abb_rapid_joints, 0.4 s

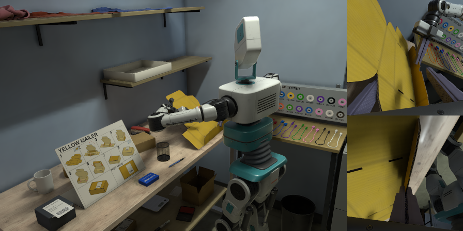R joints 82 63 -95 108 -61 64 -72, 380 -157 60, -18 59 -79, -96 -29 0, 3. L joints 77 51 -88 100 -43 46 -31, 446 25 136, -7 -88 -47, -78 -25 57, 100. Torso joints 384. Base. Camera -863 1316 850, 71 -61 -35, -66 -75 -5
T_ROB_R: MoveAbsJ [81.5,62.9,-95.0,108.4,-61.3,63.5,-72.4], vmax, fine, tool0;
T_ROB_R: g_MoveTo 2.7;
T_ROB_L: MoveAbsJ [76.6,50.5,-88.5,100.4,-42.6,46.4,-31.1], vmax, fine, tool0;
T_ROB_L: g_MoveTo 100.2;
Set_torso [384.1];
Set_base [0.0,0.0,0.0];

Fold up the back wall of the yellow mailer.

T_ROB_R: MoveAbsJ [81.1,63.8,-95.0,109.5,-61.9,62.7,-73.2], vmax, fine, tool0;
T_ROB_R: g_MoveTo 0.0;
T_ROB_L: MoveAbsJ [78.7,51.6,-88.1,103.3,-43.0,46.4,-28.0], vmax, fine, tool0;
T_ROB_L: g_MoveTo 100.0;
